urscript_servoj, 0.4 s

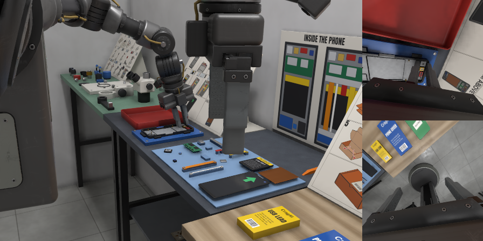R joints 162 5 -146 144 -16 23 -137, 318 -161 1061, 0 0 -100, -31 -95 0, 110. L joints 93 64 -118 78 -52 1 23, 550 583 810, 25 3 -97, 96 12 26, 18. Torso joints 698. Base. Camera 135 -508 1188, 34 89 -30, 94 -35 1
servoj([2.8220, 0.0955, -2.5532, 2.5082, -0.2754, 0.4036, -2.3884]) # right
rq_move(0) # right
servoj([1.6189, 1.1128, -2.0527, 1.3544, -0.9059, 0.0133, 0.3968]) # left
rq_move(214) # left
set_torso([0.698])
set_base([0.000, 0.000, 0.0000])

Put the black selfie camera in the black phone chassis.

servoj([2.8213, 0.0965, -2.5544, 2.5079, -0.2759, 0.4035, -2.3901]) # right
servoj([1.6644, 1.1269, -2.0259, 1.4979, -1.0077, -0.0409, 0.4973]) # left
rq_move(224) # left
set_base([0.000, 0.000, -0.0001])
